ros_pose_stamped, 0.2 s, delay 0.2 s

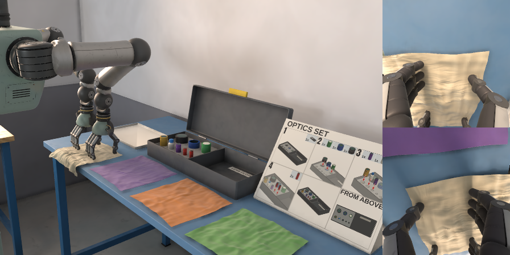R 409 -23 19, -5 1 -100, -99 11 5, 89, tips 0 -55 144, 23 52 147, 0 52 147, -23 52 147. L 415 123 19, -5 0 -100, 99 -11 -4, 89, tips 0 54 145, 23 -52 147, 0 -53 147, -23 -52 147. Base. Camera -426 -1441 647, 66 69 -30, 73 -69 2
right_pose: {position: {x: 0.4085, y: -0.0232, z: 0.0192}, orientation: {x: 0.666, y: -0.745, z: -0.021, w: 0.016}}
right_gripper: {position: 0.0895}
right_thumb: {thumb_x: 0.0000, thumb_y: -0.0547, thumb_z: 0.1443}
right_index: {index_x: 0.0230, index_y: 0.0524, index_z: 0.1466}
right_middle: {middle_x: 0.0000, middle_y: 0.0525, middle_z: 0.1467}
right_ring: {ring_x: -0.0230, ring_y: 0.0524, ring_z: 0.1468}
left_pose: {position: {x: 0.4151, y: 0.1233, z: 0.0193}, orientation: {x: -0.746, y: -0.665, z: 0.017, w: 0.015}}
left_gripper: {position: 0.0891}
left_thumb: {thumb_x: 0.0000, thumb_y: 0.0543, thumb_z: 0.1448}
left_index: {index_x: 0.0230, index_y: -0.0521, index_z: 0.1465}
left_middle: {middle_x: 0.0000, middle_y: -0.0525, middle_z: 0.1467}
left_ring: {ring_x: -0.0230, ring_y: -0.0519, ring_z: 0.1468}
base: {forward: 0.0000, left: 0.0000, turn_left: 0.000}

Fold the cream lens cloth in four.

right_pose: {position: {x: 0.4438, y: -0.0258, z: 0.0169}, orientation: {x: 0.666, y: -0.746, z: -0.023, w: 0.019}}
right_gripper: {position: 0.0904}
right_thumb: {thumb_x: 0.0000, thumb_y: -0.0557, thumb_z: 0.1453}
right_index: {index_x: 0.0230, index_y: 0.0527, index_z: 0.1466}
right_middle: {middle_x: 0.0000, middle_y: 0.0528, middle_z: 0.1467}
right_ring: {ring_x: -0.0230, ring_y: 0.0527, ring_z: 0.1468}
left_pose: {position: {x: 0.4488, y: 0.1213, z: 0.0165}, orientation: {x: -0.746, y: -0.665, z: 0.021, w: 0.019}}
left_gripper: {position: 0.0900}
left_thumb: {thumb_x: 0.0000, thumb_y: 0.0547, thumb_z: 0.1451}
left_index: {index_x: 0.0230, index_y: -0.0526, index_z: 0.1468}
left_middle: {middle_x: 0.0000, middle_y: -0.0526, middle_z: 0.1466}
left_ring: {ring_x: -0.0230, ring_y: -0.0525, ring_z: 0.1471}
base: {forward: -0.0001, left: 0.0001, turn_left: 0.000}
